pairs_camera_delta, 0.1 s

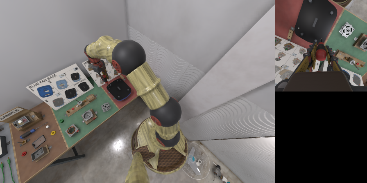R -294 -119 825, -1 49 87, -35 82 -46, 28. Camera 1704, 0 -50 -87

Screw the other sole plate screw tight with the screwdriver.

position x=+0 y=-3 z=-4 rotation rx=+0.1 ry=-11.9 rz=-20.9 grip=-28
